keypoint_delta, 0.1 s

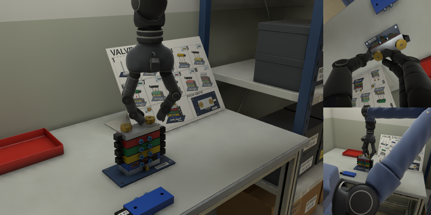R -28 284 697, 0 100 0, -99 0 -12, 28, tips 0 -26 176, 15 25 178, -15 25 178. Base. Camera 427, 0 36 93, 100 0 0

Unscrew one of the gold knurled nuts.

R500504501500500489500500510t500500500i500500500m500499500 B500500500
